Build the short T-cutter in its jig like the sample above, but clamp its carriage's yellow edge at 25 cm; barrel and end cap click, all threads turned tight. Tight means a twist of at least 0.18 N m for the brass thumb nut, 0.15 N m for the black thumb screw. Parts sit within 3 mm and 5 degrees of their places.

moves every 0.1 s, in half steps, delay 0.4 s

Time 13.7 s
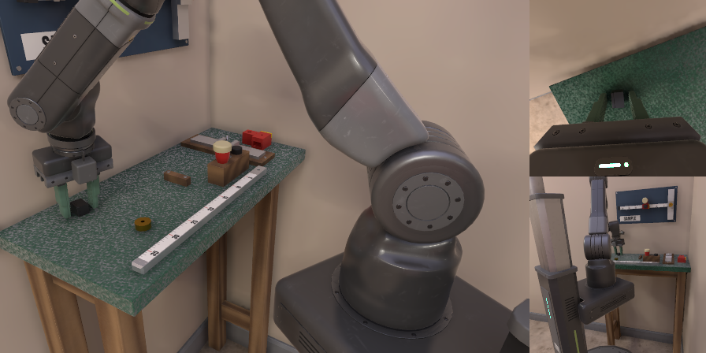C527 R420596399487599512568500574039e481467365

R502498500
hold
hold
hold
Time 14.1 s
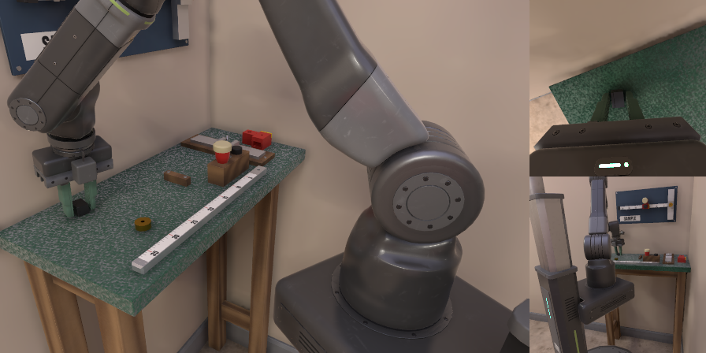C527 R420596399488599512568500573021e481467365

hold
R502492500
R502486498
R509482493
R519482485
R533486467
R550490449
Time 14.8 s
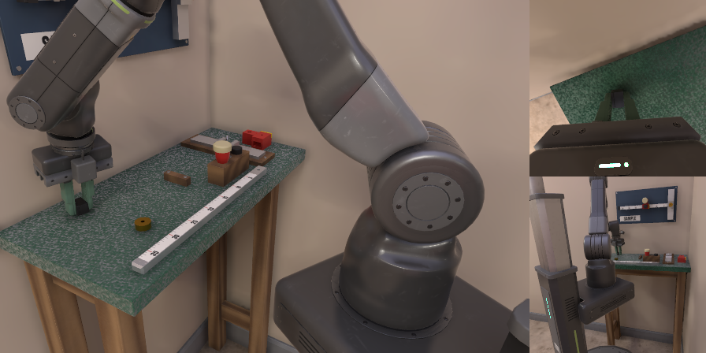C527 R420595399487599512568500573020e481467365

R567496431
R579498421
R576498425
R567500435
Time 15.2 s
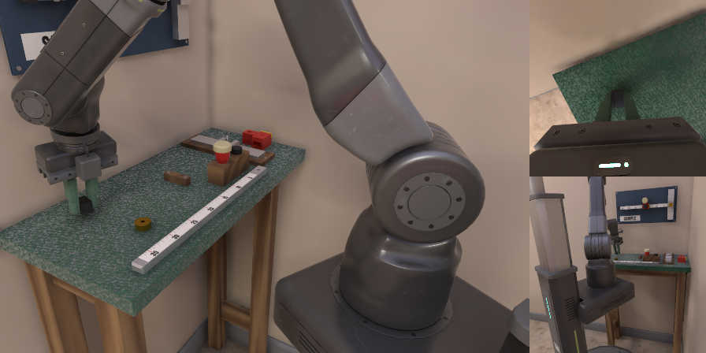C527 R426592393487599512568500573020e485463363

R547504455
R529506472
R514512488
R505516497
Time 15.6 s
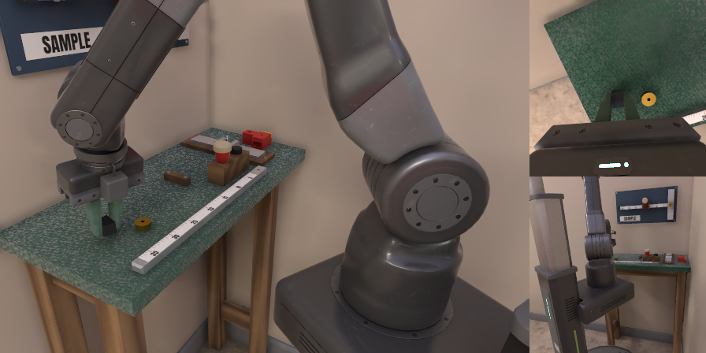C527 R441592377487598512568500573020e494457354

R502514500
R502508502
R502504502
hold
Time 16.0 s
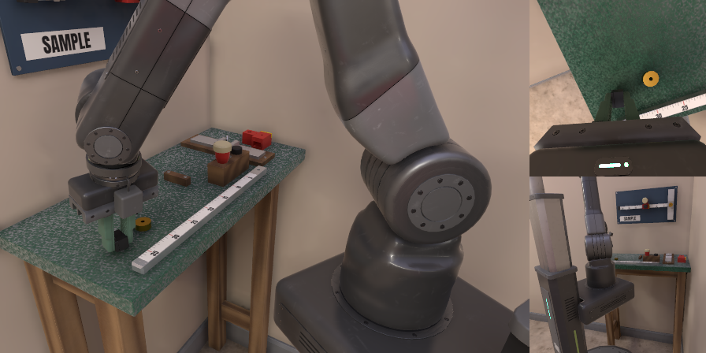C527 R447594372487598512568500573020e497455351

hold
hold
R502498500500500500519
hold
